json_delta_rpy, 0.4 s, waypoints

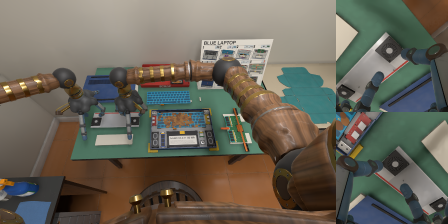R 578 101 73, 0 0 -100, 15 99 0, 55, tips 0 -37 179, 146 0 157, 0 38 179, -146 0 157. L 612 320 73, 0 0 -100, 16 99 0, 55, tips 0 37 179, 146 0 157, 0 -38 179, -146 0 158. Base. Head -10 58. Camera 105 -9 816, 52 -9 -85, -17 -98 0

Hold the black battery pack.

{"right": {"position": {"x": -6.7, "y": -24.9, "z": 0.5}, "thumb": {"thumb_x": 0.0, "thumb_y": -0.5, "thumb_z": 0.0}, "index": {"index_x": -0.6, "index_y": 0.0, "index_z": -0.1}, "middle": {"middle_x": 0.0, "middle_y": -0.4, "middle_z": -0.1}, "ring": {"ring_x": 0.2, "ring_y": 0.0, "ring_z": 0.3}}, "left": {"position": {"x": -10.4, "y": -23.9, "z": 0.1}, "grip": 0.35, "thumb": {"thumb_x": 0.0, "thumb_y": 9.0, "thumb_z": 0.0}, "index": {"index_x": -0.3, "index_y": 0.0, "index_z": 0.2}, "middle": {"middle_x": 0.0, "middle_y": -8.5, "middle_z": 0.0}, "ring": {"ring_x": 0.1, "ring_y": 0.0, "ring_z": 0.1}}}
